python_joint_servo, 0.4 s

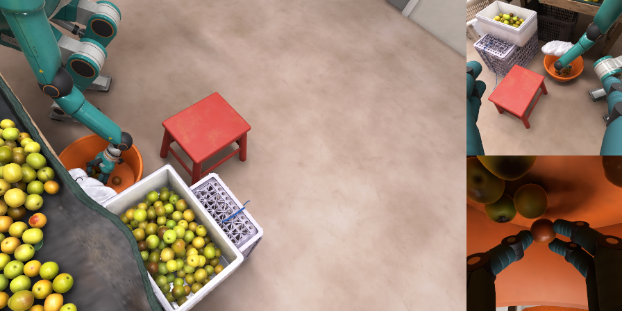R joints 40 14 7 42 -15 -75 56, 179 -421 45, -55 -42 -73, 67 -74 -8, 18, tips 0 -20 146, 12 17 147, -12 12 146. L joints 96 53 -16 96 -64 91 -138, 539 51 739, -27 -81 -52, -94 34 -5, 126, tips 0 75 145, 12 -74 147, -12 -74 147. Torso joints 109. Camera 625 -918 1241, 8 50 -86, 99 7 14
right.servo_j([0.706, 0.245, 0.124, 0.733, -0.255, -1.313, 0.972])
right.gripper.move(0.018)
right.move_thumb(0.000, -0.020, 0.146)
right.move_index(0.012, 0.017, 0.147)
right.move_middle(-0.012, 0.012, 0.146)
left.servo_j([1.681, 0.921, -0.277, 1.679, -1.111, 1.591, -2.405])
left.gripper.move(0.126)
left.move_thumb(0.000, 0.075, 0.145)
left.move_index(0.012, -0.074, 0.147)
left.move_middle(-0.012, -0.074, 0.147)
torso.move(0.109)

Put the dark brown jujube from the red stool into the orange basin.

right.servo_j([0.702, 0.276, 0.094, 0.814, -0.243, -1.272, 0.851])
right.gripper.move(0.003)
right.move_thumb(0.000, -0.013, 0.143)
right.move_index(0.012, 0.009, 0.144)
right.move_middle(-0.012, 0.008, 0.145)
